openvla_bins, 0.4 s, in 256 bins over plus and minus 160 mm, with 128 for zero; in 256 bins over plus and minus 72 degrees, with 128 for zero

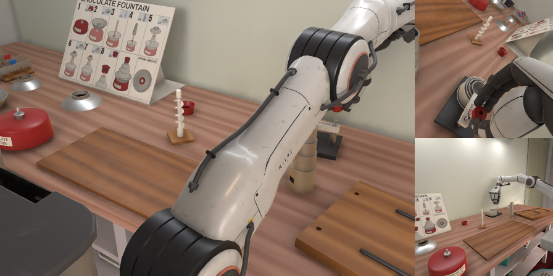R 322 -88 996, 1 87 49, -93 -18 33, 21, tips 21 44 176, 33 86 178, 9 86 178, -14 61 79, -31 59 72. Base. Camera 553, 0 -87 -50

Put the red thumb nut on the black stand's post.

129 139 128 131 126 131 11 128 128 128 128 128 128 128 128 128 128 128 128 128 128 128 128 128 128
